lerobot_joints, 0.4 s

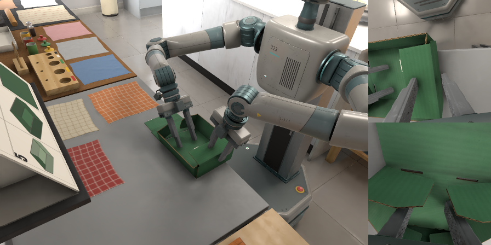R joints 71 40 -72 109 93 -67 -25, 569 -47 799, 0 59 -81, -100 0 0, 60. L joints 104 38 -101 111 104 -70 70, 559 103 861, 0 -26 -97, 0 97 -26, 48. Torso joints 548. Base. Camera 1086 564 1549, -49 -60 -64, -79 61 4
{"right_j1.pos": 70.9, "right_j2.pos": 39.7, "right_j3.pos": -71.9, "right_j4.pos": 109.4, "right_j5.pos": 92.6, "right_j6.pos": -67.1, "right_j7.pos": -25.3, "right_grip.pos": 47, "left_j1.pos": 103.5, "left_j2.pos": 38.1, "left_j3.pos": -100.7, "left_j4.pos": 110.8, "left_j5.pos": 104.4, "left_j6.pos": -69.9, "left_j7.pos": 70.3, "left_grip.pos": 38, "t1.pos": 547.7, "forward.pos": 0.0, "left.pos": 0.0, "turn_left.pos": 0.0}

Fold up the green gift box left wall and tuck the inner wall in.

{"right_j1.pos": 70.5, "right_j2.pos": 39.4, "right_j3.pos": -72.5, "right_j4.pos": 108.9, "right_j5.pos": 91.9, "right_j6.pos": -67.1, "right_j7.pos": -25.5, "right_grip.pos": 47, "left_j1.pos": 102.6, "left_j2.pos": 36.8, "left_j3.pos": -101.3, "left_j4.pos": 110.2, "left_j5.pos": 103.5, "left_j6.pos": -69.6, "left_j7.pos": 70.9, "left_grip.pos": 32, "t1.pos": 546.6, "forward.pos": 0.0, "left.pos": 0.1, "turn_left.pos": 0.0}
